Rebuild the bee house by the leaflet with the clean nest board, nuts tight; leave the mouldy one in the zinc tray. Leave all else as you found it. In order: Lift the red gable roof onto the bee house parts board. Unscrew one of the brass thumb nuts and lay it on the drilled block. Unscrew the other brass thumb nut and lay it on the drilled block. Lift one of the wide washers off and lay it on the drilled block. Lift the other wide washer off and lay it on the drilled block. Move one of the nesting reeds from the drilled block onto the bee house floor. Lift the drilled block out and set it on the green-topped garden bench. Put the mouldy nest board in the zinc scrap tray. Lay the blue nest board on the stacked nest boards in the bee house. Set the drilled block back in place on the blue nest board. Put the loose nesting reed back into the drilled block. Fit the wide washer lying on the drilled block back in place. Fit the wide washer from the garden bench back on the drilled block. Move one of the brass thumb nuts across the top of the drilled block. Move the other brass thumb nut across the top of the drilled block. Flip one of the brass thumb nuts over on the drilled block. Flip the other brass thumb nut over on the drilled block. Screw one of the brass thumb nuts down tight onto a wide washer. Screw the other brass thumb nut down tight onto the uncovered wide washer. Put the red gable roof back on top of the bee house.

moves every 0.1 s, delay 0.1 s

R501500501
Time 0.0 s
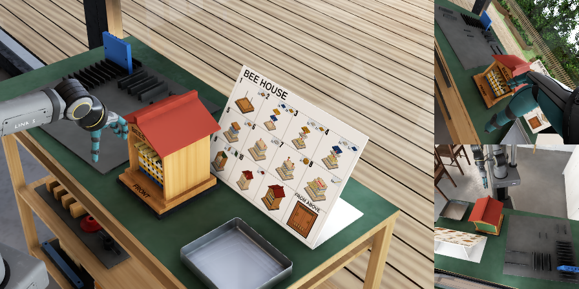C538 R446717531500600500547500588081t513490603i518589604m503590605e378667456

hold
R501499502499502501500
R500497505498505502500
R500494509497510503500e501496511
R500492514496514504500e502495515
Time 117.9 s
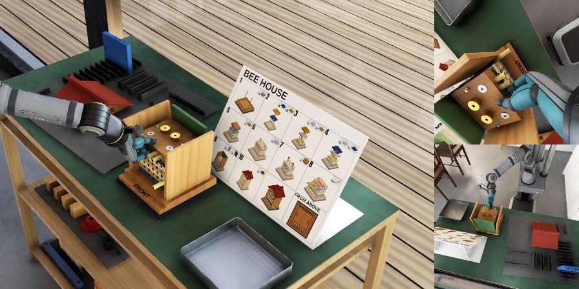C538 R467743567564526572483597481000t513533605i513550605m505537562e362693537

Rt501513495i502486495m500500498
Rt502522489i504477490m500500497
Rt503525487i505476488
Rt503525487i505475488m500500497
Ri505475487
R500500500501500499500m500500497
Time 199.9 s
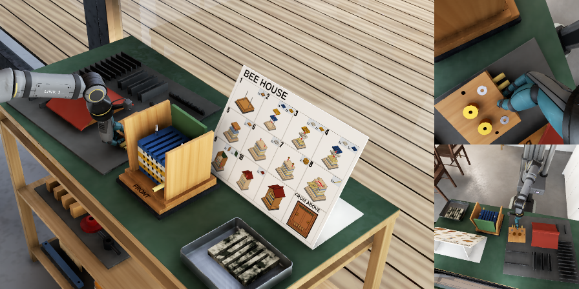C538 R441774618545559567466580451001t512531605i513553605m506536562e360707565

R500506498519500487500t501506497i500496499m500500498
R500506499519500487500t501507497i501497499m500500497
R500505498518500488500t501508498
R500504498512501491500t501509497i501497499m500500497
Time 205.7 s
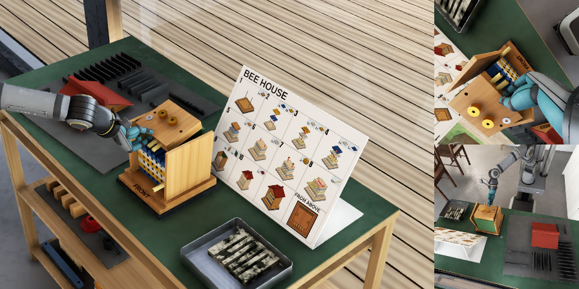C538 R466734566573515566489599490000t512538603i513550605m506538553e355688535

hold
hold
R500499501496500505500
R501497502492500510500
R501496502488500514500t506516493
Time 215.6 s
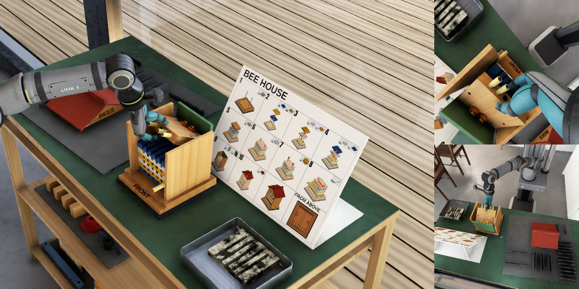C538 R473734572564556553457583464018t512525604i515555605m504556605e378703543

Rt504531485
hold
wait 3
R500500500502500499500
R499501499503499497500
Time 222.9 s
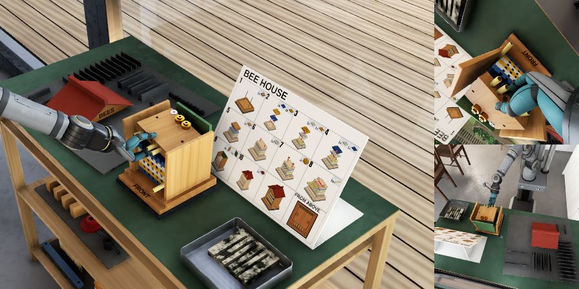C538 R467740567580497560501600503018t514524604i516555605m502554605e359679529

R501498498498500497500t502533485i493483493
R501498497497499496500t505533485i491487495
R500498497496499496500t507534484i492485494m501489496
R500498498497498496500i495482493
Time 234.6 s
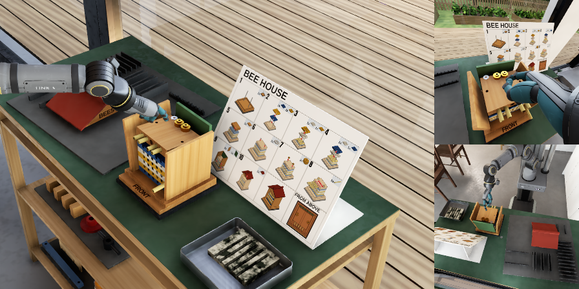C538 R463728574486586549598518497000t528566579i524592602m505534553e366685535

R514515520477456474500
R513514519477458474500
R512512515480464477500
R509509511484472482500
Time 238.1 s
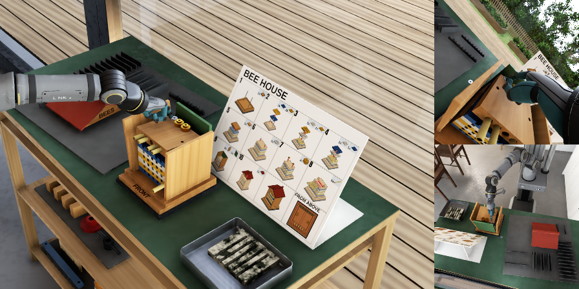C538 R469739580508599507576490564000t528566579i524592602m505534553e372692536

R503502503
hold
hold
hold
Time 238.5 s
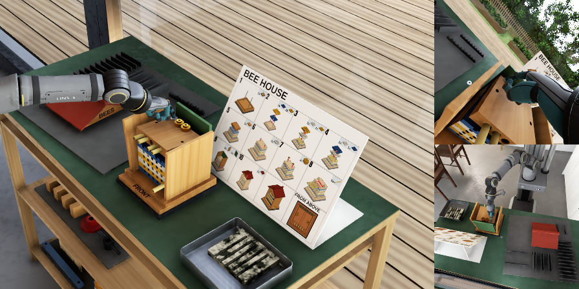C538 R471740582508599507576490564000t528566579i524592602m505534553e374695537

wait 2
R500500500
R500501500
hold
R500501499
R500501499
R499501499
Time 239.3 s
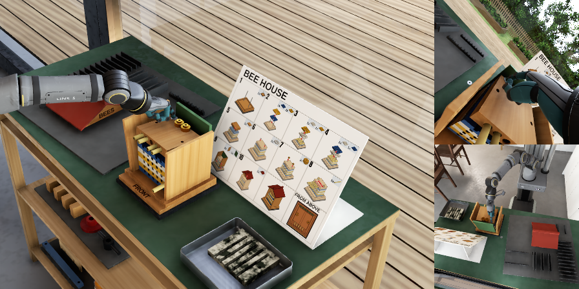C538 R471740582508599507576490564000t528566579i524592602m505534553e374695537

hold
hold
R500501499
hold
R499502499
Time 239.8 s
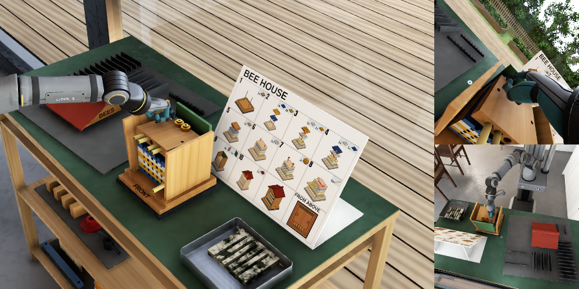C538 R470740581508599507576490564000t528566579i524593602m505534553e374694537

hold
hold
Ri499498501
Ri499497501
hold
hold
Ri500496501
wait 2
R499500498
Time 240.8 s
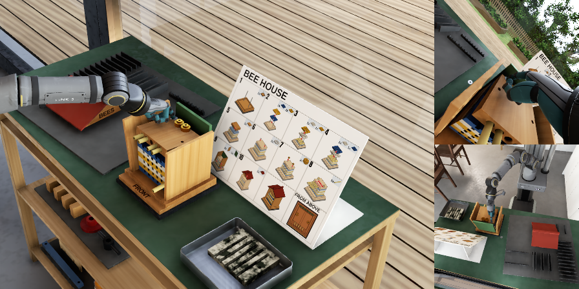C538 R470741581508599507576489564000t528566579i524593601m505534553e373694536

R497500497i499496502
R496500496
R495500495
R494499494
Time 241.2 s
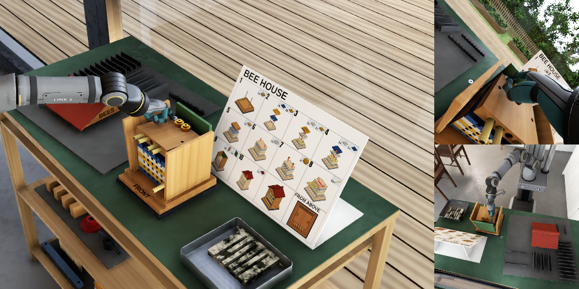C538 R469741580508599507576489564000t528566579i524594601m505534553e373693536

R494499492i500496501
R494499491
R494499490
R494499489
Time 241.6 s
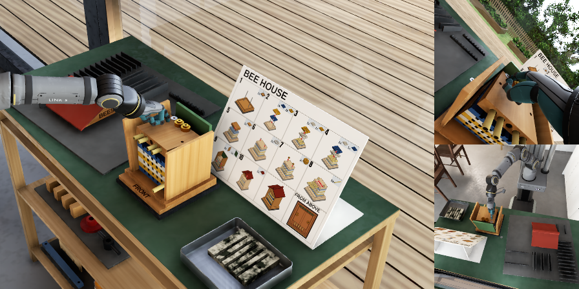C538 R467740578508599507576489564000t528566579i524591602m505534553e371690534

R495499488
R496499487
R497499487
R497499485i500498501
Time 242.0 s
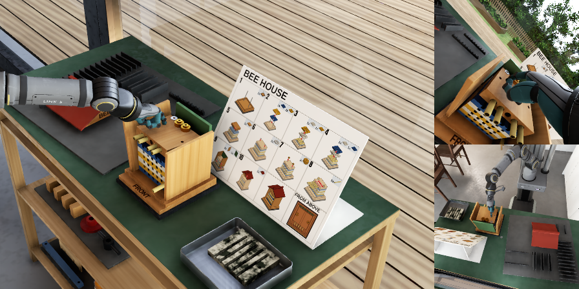C538 R465740574508599507576489564000t528566579i524591602m505534553e369687532

R498499485
R499499485
R499500488i499499501
hold
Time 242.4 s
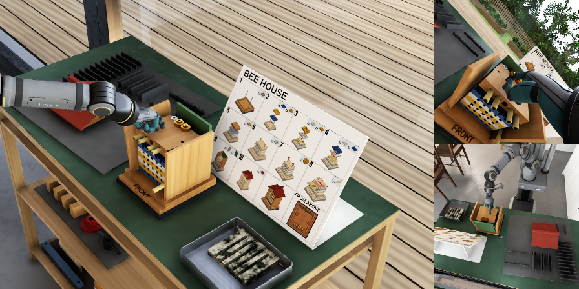C538 R465739568508599507576489564000t528566579i525591602m505534553e367686529

hold
hold
hold
R501499500
hold
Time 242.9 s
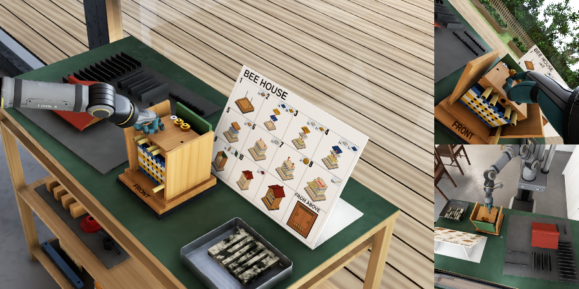C538 R464739567508599507576489564000t528566579i524592602m505534553e367685528

R501498500i499498500
R500497500
R500496500
R501496502i500501499
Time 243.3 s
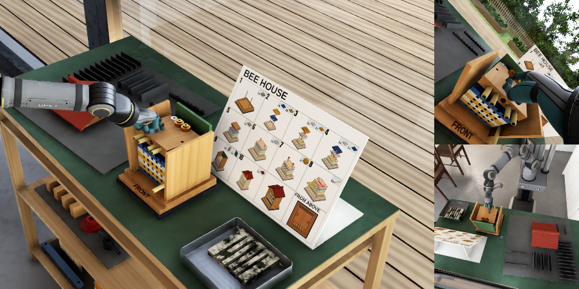C538 R465739567508599507576490564000t528566579i524591603m505534553e367686529

R504497510
R508500519
R511501526i501501500
R513502528
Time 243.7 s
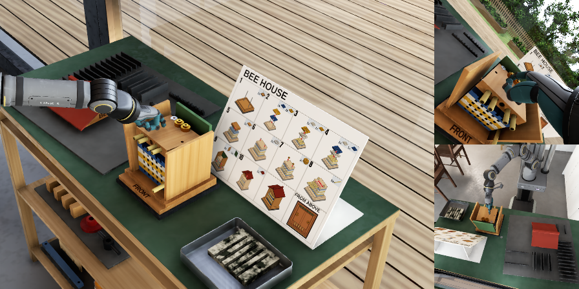C538 R466738570508599507576490564000t528566579i524591602m505534553e368687530

R513502528
R512502526
R507501518
R504500509
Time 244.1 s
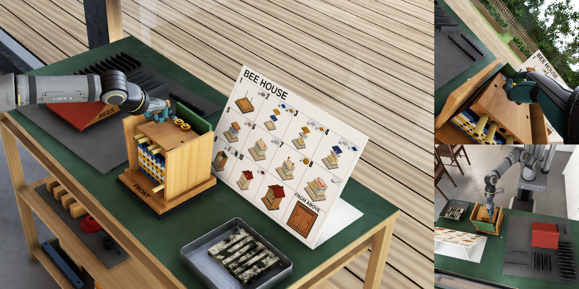C538 R470739580507600507576490564000t528566579i524592602m505534553e373694536

hold
hold
hold
R500502500
R500503500
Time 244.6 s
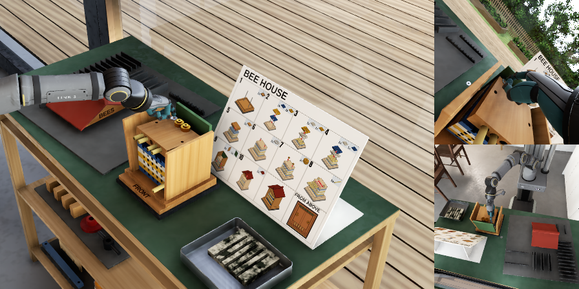C538 R471739582508599507576490564000t528566579i524592602m505534553e375695537

R501504500
R500503500
R500503500
R499502500
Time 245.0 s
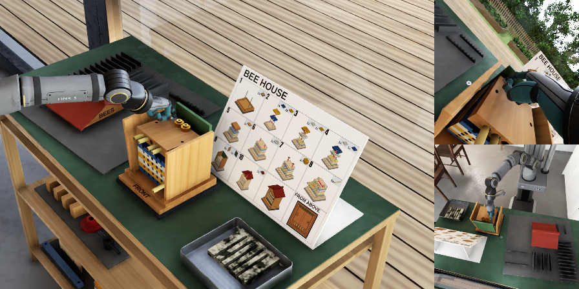C538 R471740582508599507576490564000t528566579i524592602m505534553e375696537

R499502499
R499502499
R499502499
R499502499
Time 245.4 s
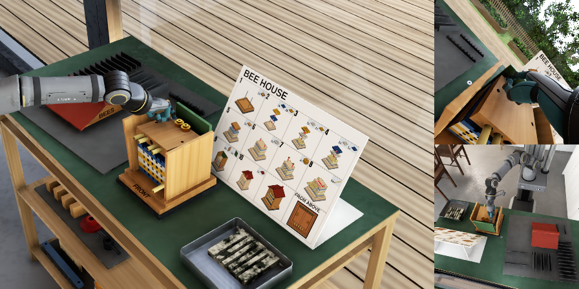C538 R471741582508599507576490564000t528566579i524593602m505534553e374695537

R498501498
R497501498
R497501497i499497501
R496500496
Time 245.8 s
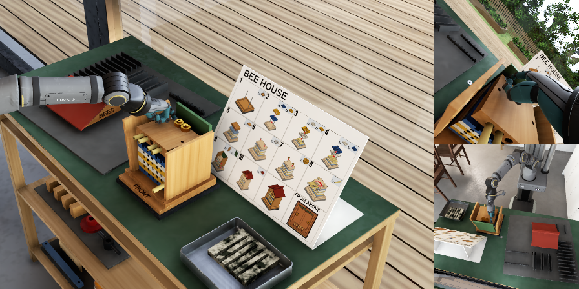C538 R470741582508599507576489564000t528566579i525594601m505534553e374694537

R496500495i499496502
R495500494
R495500494i500495502
R495500493
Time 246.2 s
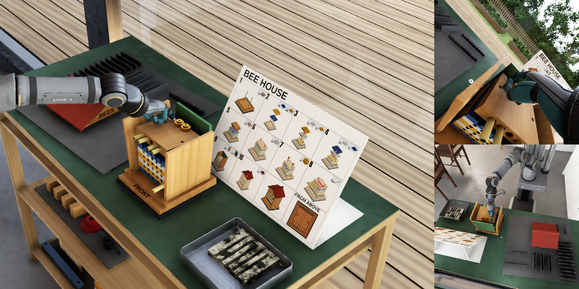C538 R469741580508599507576489564000t528566579i524595601m505534553e372692535

Ri500494502
Ri499493503
hold
Ri499493503
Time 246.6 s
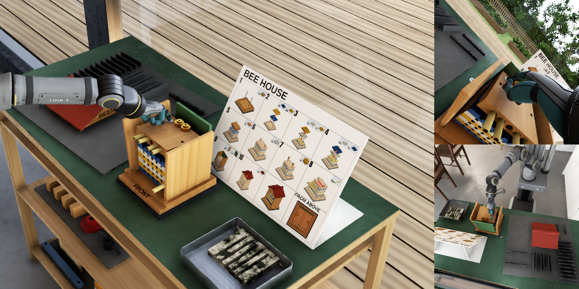C538 R468740578508599507576489564000t528566579i524594602m505534553e371690534

Ri499494502
R499501499i499493502
R498501496
R496501493
R495500489
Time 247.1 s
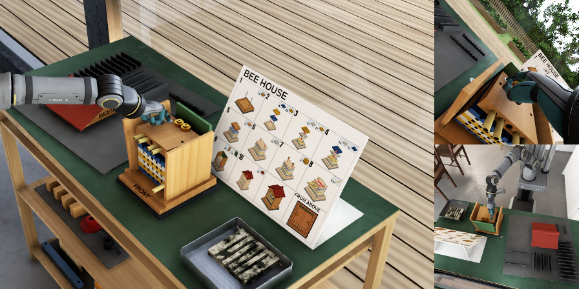C538 R467740578508599507576489564000t528566579i524593602m505534553e371690534

R495500486
R496500484i499493502
R497500483
R498500482
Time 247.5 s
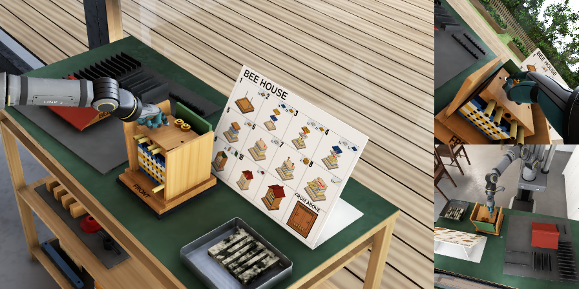C538 R466740574508599507576489564000t528566579i525592602m505534553e369688532

R499501482
R500501482
R501501482
R501501484i498494502
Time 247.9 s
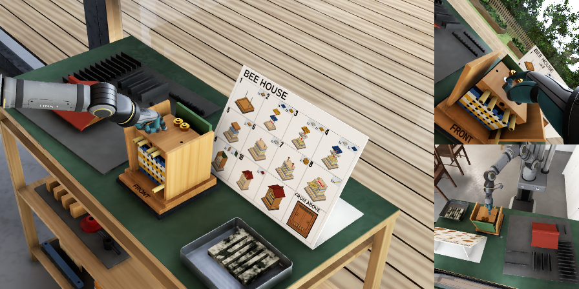C538 R465739568508599507576489564000t528566579i525592602m505534553e368686529

R501502486
R501502490i498495502
R501503493
R501502497i500503499
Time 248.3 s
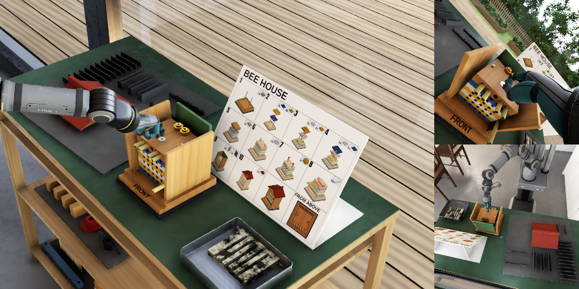C538 R466740563508599507576489564000t528566579i523587604m505534553e368686527

Ri501505498
R500501500i501505498
Ri501503499
R500500500
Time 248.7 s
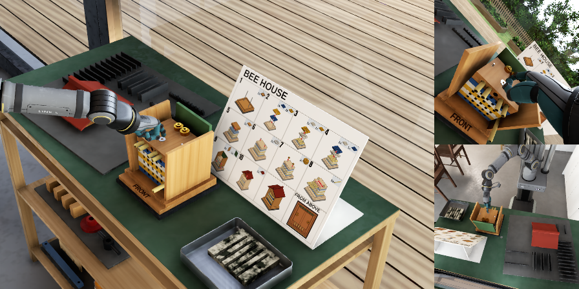C538 R466741563508599507576490564000t528566579i524591602m505534553e368686526

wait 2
R494488494
R487476488
R480468480
R478470477
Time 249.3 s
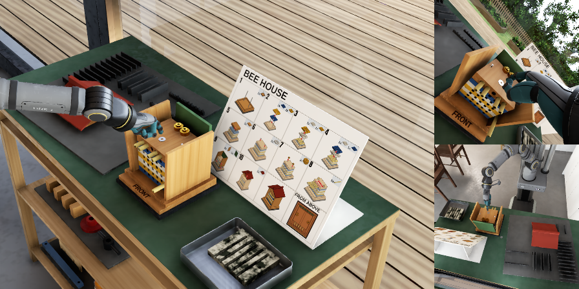C538 R463736560508599507576490564000t528566579i524592602m505534553e366684526

R483481482
R491490490
R498498498
hold
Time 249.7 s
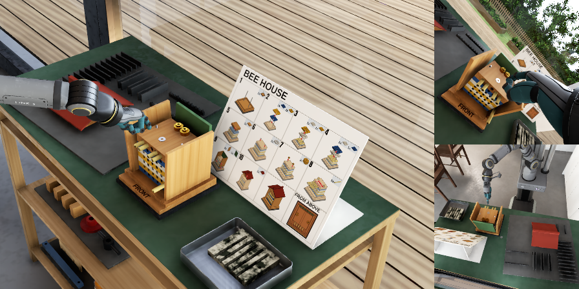C538 R458729554508599507576490564000t528566579i524592602m505534553e359679523

hold
hold
Rt499494507i499500501m500499504
Rt497477520i498499502m499498519
Rt492448527i497497502m500522545
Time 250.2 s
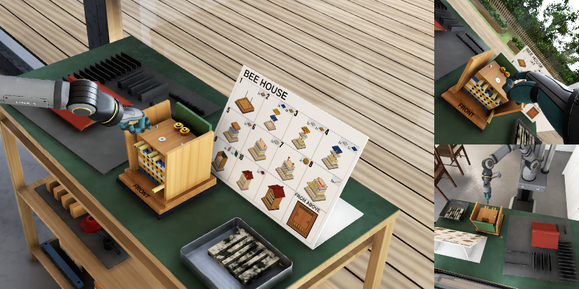C538 R458729554508599507576490564000t528563582i524593602m505533556e359679523

Rt488437519i497497502m500550547
Rt487444506m501551532
Rt491465497m501536510
Rm501519500
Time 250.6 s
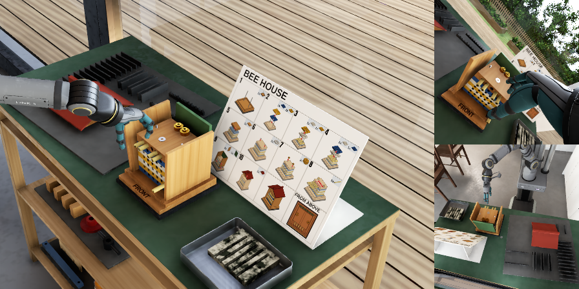C538 R458729554508599507576490564070t516501606i521589604m505576606e359679523

hold
hold
hold
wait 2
R499503496506506506500t500507501i500498501m500498500
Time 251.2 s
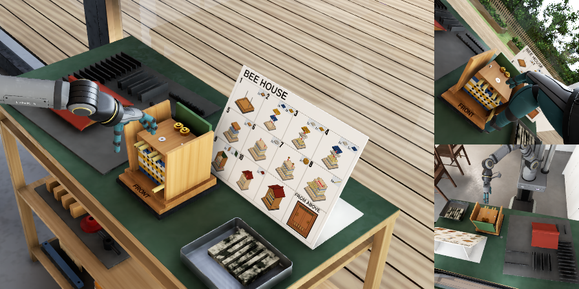C538 R458729554508599507576490564081t513490603i520588605m506589605e359679523

R498506492512513513500t500513501i500492501m500492500
R498511485520522522500t500516501i500488501m500488500
R497514481525528528500t500513500i500489500m500488500
R495517479529533532500t500513500i500491499m500488500
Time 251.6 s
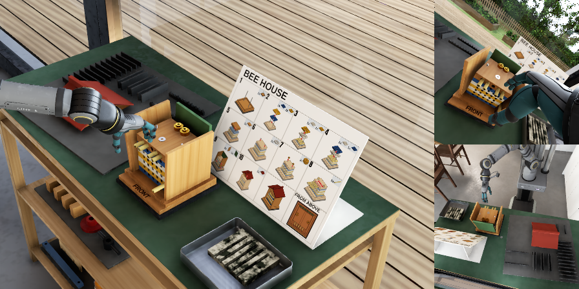C538 R457732552493597522587495549064t513503604i520578606m506580605e360680522

R494519477529535533500t500514500i500490499m500488500
R493520478529537533500t500514500i500489500m500488500
R494520479528538533500t500506500i500488500m500488500
R495521481528539533500t500503500i500489500m500489500
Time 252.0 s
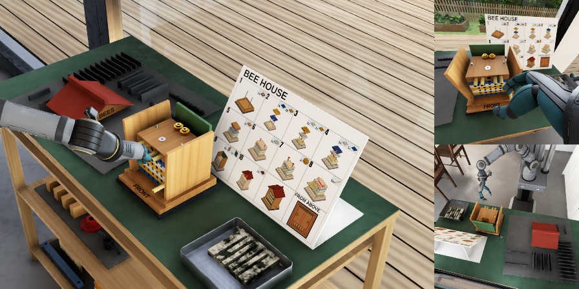C538 R454738545476576561597522511035t513518604i520566605m506566605e363683518

R496522483527539533500t500502500i500495500m500495500
R499524487526540532500t499500500i500499500m500499500
R502525492526541531500t500505499i499498500m500498499
R506526496526542530500t500499500i500499500m500499500
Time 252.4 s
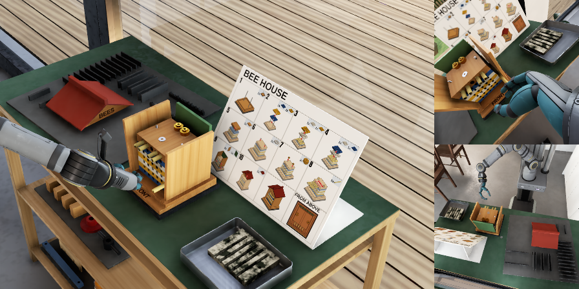C538 R453745540490542590578560481027t513520604i520559605m506559605e364684515

R507527499526542529500t500504499i500497499m500497499
R508527501526543528500t500500501i500499500m500499500
R508527502526544527500t500503500i500498500m500499500
R508526503527544524500t501507498i499497499m500497499
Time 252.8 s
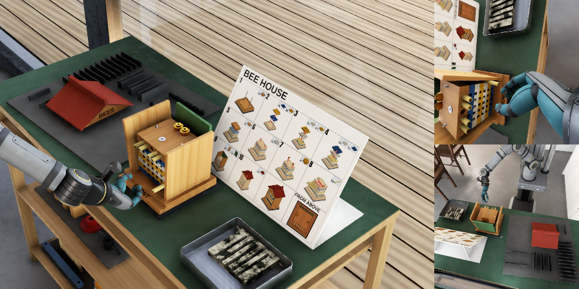C538 R457753540529514595538589475022t513522604i520557605m506557605e364685515

R508525503526542522500t500499500i500501500m500501500
R507522503523537518500e502501498
R506517502518529514500m500502501
R503510502510518508500
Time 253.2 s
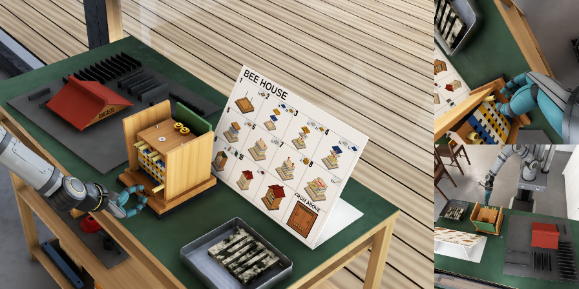C538 R461761540569501572505600494022t513523604i520557605m506557605e365685516

hold
hold
R501499500500500500500
hold
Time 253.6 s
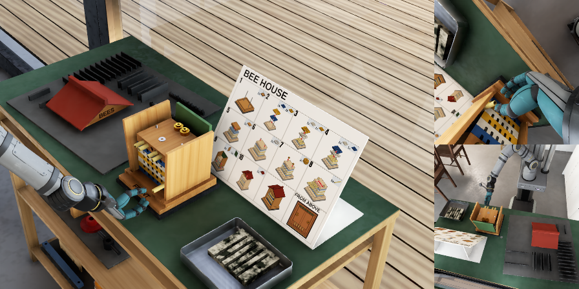C538 R462763540577500564500600500023t513521604i520557605m506557605e365685515

R501500500
R501500502
R507500507
R514499513
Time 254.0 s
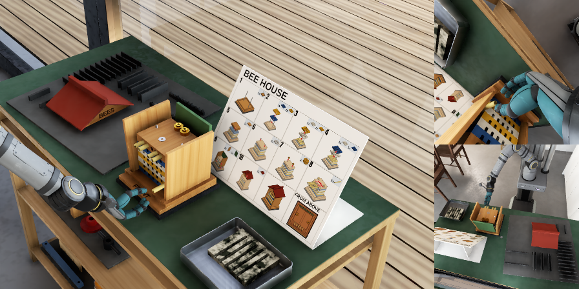C538 R462763540577500564500600500023t513521604i520557605m506557605e365685515

R520500518500499499500
R520500518
R514500513
hold
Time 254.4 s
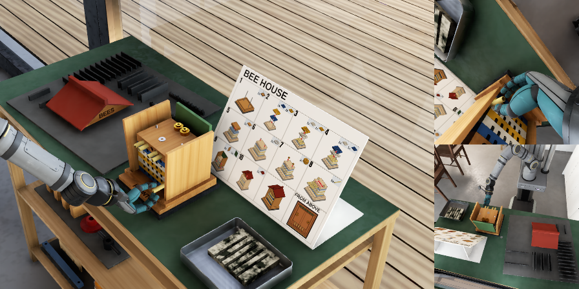C538 R469763546576500565500600500023t513521604i520557605m506557605e369688517

hold
Rt500504500i500498500m500497500
Rt500506500i500496500m500495500
Rm500495500
Rt500505500i500496500m500495500
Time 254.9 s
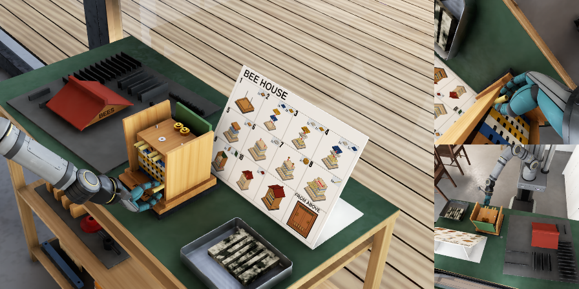C538 R470763547576500565501600500019t513524605i520556605m506555605e370689518

Rt500504500i500496500m500495500
Rt500504500i500496500m500495500
Rt500504500i500496500m500495500
Rt500505500i500496500m500494500
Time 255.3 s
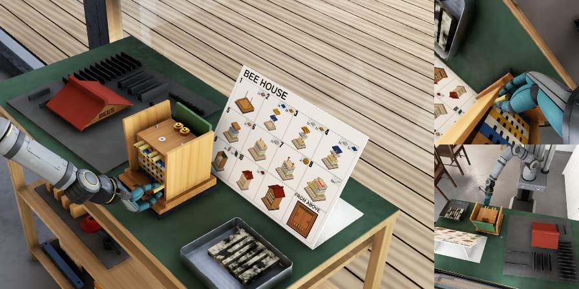C538 R470763547576500564501600500008t513529605i520551605m506549605e370689518

Rt500499500i500495500m500499500
Rt500500499i500495500
Rt500506498i500499499m499497498
Rt501511497i499499499m499494498
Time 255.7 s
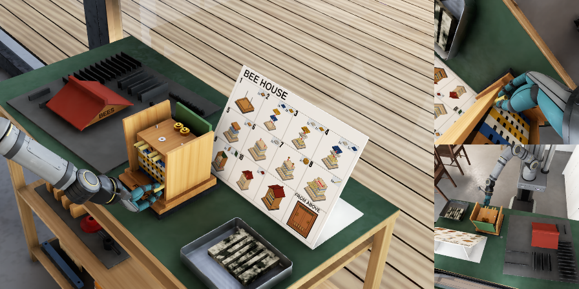C538 R469763547576500564501600500006t513529605i520547606m506547606e370689518

Ri499500499m500495498
Rt501508498i499498499
Ri499496499
Rt500506498
